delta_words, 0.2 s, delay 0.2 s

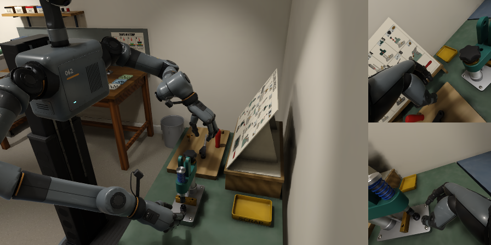R -58 667 616, 35 64 68, 77 21 -60, 16, tips 17 23 124, 26 69 125, 6 43 75, -13 40 66. L 49 551 889, -2 100 7, -89 -5 46, 32, tips 17 -24 123, 26 -73 124, 6 -72 124, -13 -40 66. Base. Camera 742, -2 48 87, 100 4 0

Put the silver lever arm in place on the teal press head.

R right 0 open 1t500500500i500500500m500500499r500500500 L right 8 down 77 away 66 tipaway 2 ccw 14 tipright 2 open 8t499505501i500499501m500497501r500500501
